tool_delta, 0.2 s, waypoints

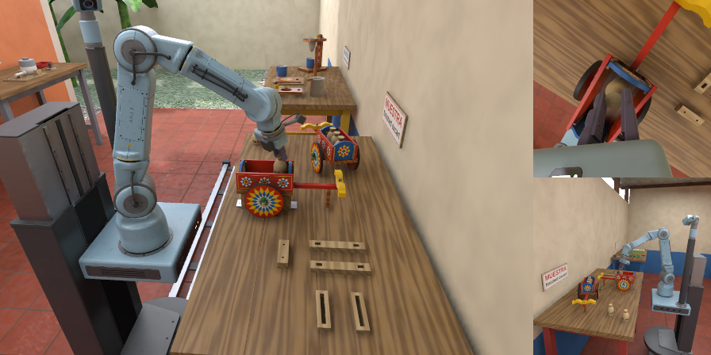R 44 452 919, 30 92 26, 65 1 -76, 21. Base. Camera 637, -1 50 87, 100 1 0

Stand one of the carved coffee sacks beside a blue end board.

R494500515500500500480
